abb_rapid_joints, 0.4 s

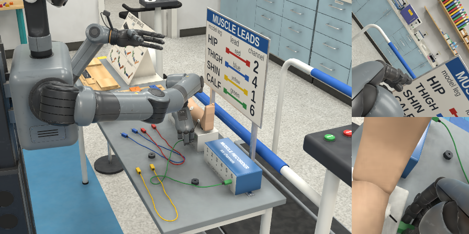R joints 78 -1 -70 43 -118 94 -26, 538 149 50, 12 35 -93, -5 -93 -36, 6, tips 16 37 122, 25 59 124, 6 60 123, -14 43 57. L joints -13 24 47 132 -98 63 -111, 440 330 391, 60 -80 -2, -78 -59 21, 96, tips 17 13 122, 29 -106 123, 6 -107 125, -18 -107 121. Torso joints 655. Base. Camera 110 -1360 941, 22 86 -46, 97 -24 0
T_ROB_R: MoveAbsJ [77.5,-1.4,-70.2,42.7,-118.4,94.1,-26.4], vmax, fine, tool0;
T_ROB_R: g_MoveTo 6.1;
T_ROB_R: Set_thumb [16.0,36.9,122.1];
T_ROB_R: Set_index [24.5,58.6,124.4];
T_ROB_R: Set_middle [5.6,60.4,123.4];
T_ROB_R: Set_ring [-13.5,42.6,56.7];
T_ROB_L: MoveAbsJ [-13.5,24.5,47.4,131.8,-97.9,63.3,-110.6], vmax, fine, tool0;
T_ROB_L: g_MoveTo 96.0;
T_ROB_L: Set_thumb [16.8,12.6,122.0];
T_ROB_L: Set_index [29.1,-106.0,123.5];
T_ROB_L: Set_middle [5.6,-106.9,124.6];
T_ROB_L: Set_ring [-18.0,-107.0,121.0];
Set_torso [655.1];
Set_base [0.0,0.0,0.0];

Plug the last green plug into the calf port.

T_ROB_R: MoveAbsJ [78.6,-3.6,-69.8,36.9,-118.7,92.4,-29.3], vmax, fine, tool0;
T_ROB_R: g_MoveTo 0.0;
T_ROB_R: Set_thumb [22.4,70.0,104.7];
T_ROB_R: Set_index [22.5,38.1,115.0];
T_ROB_R: Set_middle [5.6,43.9,115.0];
T_ROB_R: Set_ring [-13.6,42.6,56.7];
T_ROB_L: MoveAbsJ [-13.3,24.6,47.1,131.4,-98.1,63.2,-110.7], vmax, fine, tool0;
